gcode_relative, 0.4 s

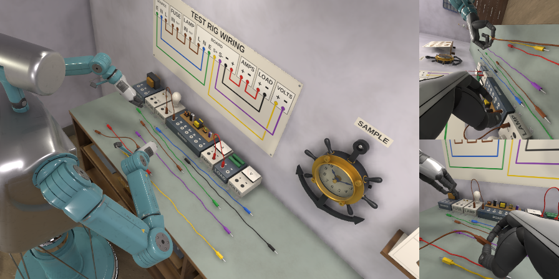R 410 -45 108, 4 63 -78, 100 1 5, 1, tips 18 34 106, 19 56 108, 6 45 64. L 526 150 165, 56 0 -83, 0 100 0, 16, tips 15 -25 124, 15 -69 125, 7 -44 74. Base. Camera -46 -777 1136, 52 44 -73, 74 -66 13

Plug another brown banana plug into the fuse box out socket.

T1 G91 G1 X20.7 Y15.0 Z37.5 A14.1 B0.1 C0.3 S0.0
T2 G91 G1 X0.0 Y0.0 Z0.0 A0.0 B0.0 C0.0 S15.6
